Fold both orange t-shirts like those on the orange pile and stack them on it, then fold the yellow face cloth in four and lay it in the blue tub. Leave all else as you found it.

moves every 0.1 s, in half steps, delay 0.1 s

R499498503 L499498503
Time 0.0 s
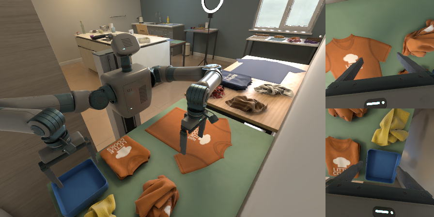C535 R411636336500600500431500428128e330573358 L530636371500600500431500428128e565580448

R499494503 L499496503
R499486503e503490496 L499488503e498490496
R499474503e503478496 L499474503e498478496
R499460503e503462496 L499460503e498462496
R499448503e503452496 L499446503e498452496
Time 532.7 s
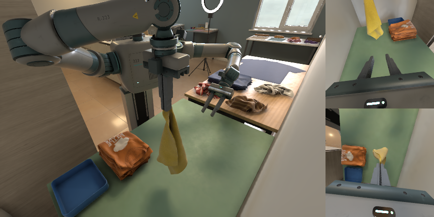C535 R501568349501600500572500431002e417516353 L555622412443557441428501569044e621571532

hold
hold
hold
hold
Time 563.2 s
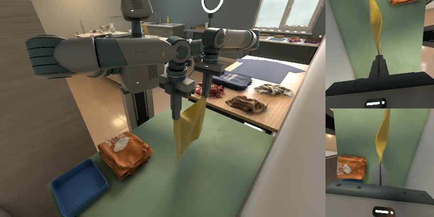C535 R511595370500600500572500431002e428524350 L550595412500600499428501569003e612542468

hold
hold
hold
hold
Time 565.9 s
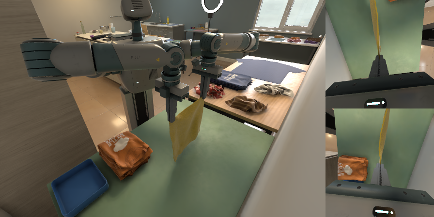C535 R506600373500600500572500431002e425526349 L549600418500600501428500569003e614545471

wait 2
R496500505 L496498505
R492500507 L492498507
R488500511 L488500511
R484500513 L484500513
R484500516 L484502516
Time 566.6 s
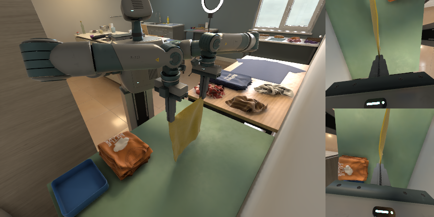C535 R505600374500600500572500431002e424526349 L548601419500600500428500569003e614545470

R482502517501500502500 L484502516
R482502517 L484502516
R482502517 L484502516
R483502514 L484502516
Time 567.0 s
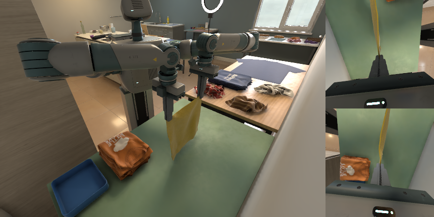C535 R503601376500600500572500431002e423526349 L546601421500600500428500569003e613545470

R483502514 L482502517
R484502516 L482502517
R484502516 L482500517
R482502517 L484502516
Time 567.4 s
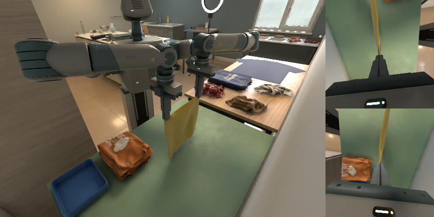C535 R500602378500600500572500431002e421526349 L543602423500600500428500569003e613545469

R482502517 L484502516
R484500513 L484502513
R488500511 L487500509
L490500508
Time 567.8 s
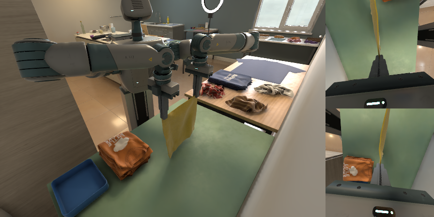C535 R498602380500600500572500431002e420526348 L541602425500600500428500569003e613544469

R494500506
L497498504
hold
hold
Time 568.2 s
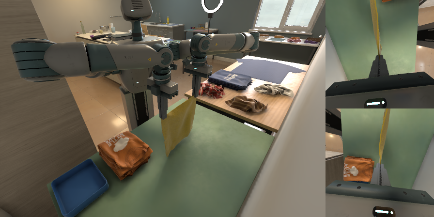C535 R497602381500600500572500431002e420526348 L540602426500600501428500569003e612544468

R498498501
hold
hold
hold
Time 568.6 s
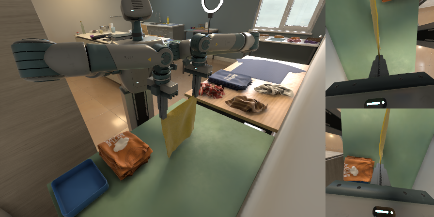C535 R497602381500600500572500431002e420526348 L540602426500600501428500569003e613544468

hold
hold
hold
R504500498 L503500496
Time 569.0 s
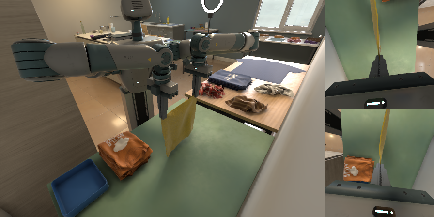C535 R497602381500600500572500431002e420526348 L540602426500600501428500569003e613544468

R510504492501498502500 L508502493
R517508486502498504500 L516506487501500502500
R521510479504500503500 L522510481502500504500
R524512478504500503500e524512498 L524512478503500505500
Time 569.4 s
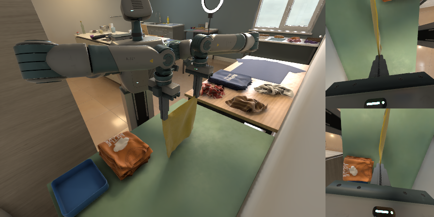C535 R499603379498600501573502431002e421527348 L542603424500600501428499569003e613545469

R526512477504500503500 L525512475
R526512477 L525512475502500504500
R526512477502500504500 L526512477502502504500
R525514475502500504500 L526514477502500504500
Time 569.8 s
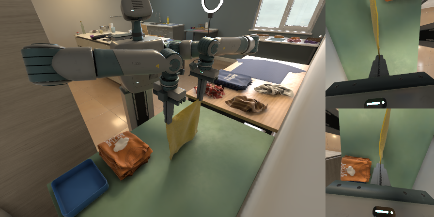C535 R503605375497600503572505431002e424528348 L546605420497600503428496569003e614548470

R525516475502500504500 L526514477502500504500
R524518478504500503500 L523516476504500503500
R522520479 L521518477
R522520479504500503500 L521520477504500503500
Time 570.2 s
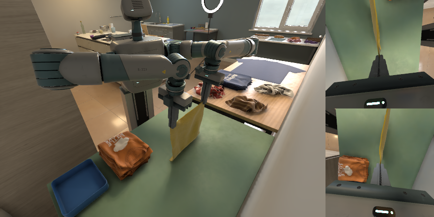C535 R508608371495600505572507431002e429531348 L551608416495600504428493569003e615551471

R522522479 L522522479
R521524479502500504500 L522524481502500504500
R521524479 L522526481
R519524480501500502500 L519524480502500504500
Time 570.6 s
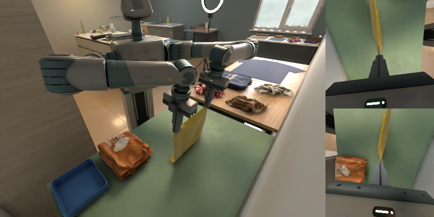C535 R511612368493600507572510431002e432534347 L554612413493600506428491569003e615554471

R519526480501500502500e529516502 L519524480
R518528483 L517526481e498512496
R520528482501500502500 L519528480501500502500
R518528483503500501500 L517528481
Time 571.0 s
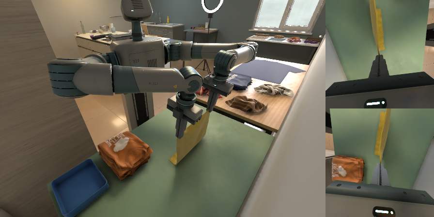C535 R515616365492599507572511431002e436537347 L558616409492599507428489569003e615557471

R518526483504500503500 L518526483504500503500
R517528481 L518528483
R517530481 L518528483
R517530481501498502500e528520501 L517528481501500502500
